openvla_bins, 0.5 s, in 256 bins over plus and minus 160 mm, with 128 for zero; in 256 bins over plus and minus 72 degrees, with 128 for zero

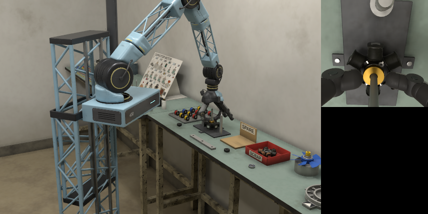R 280 75 2243, 2 95 30, 89 -15 43, 29, tips 0 -28 158, 30 112 166, 0 25 161, -30 114 166. Base. Camera 793, -1 -96 -30

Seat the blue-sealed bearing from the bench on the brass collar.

128 108 122 128 128 128 52 128 128 128 128 132 125 128 128 127 128 134 123 128 128 128
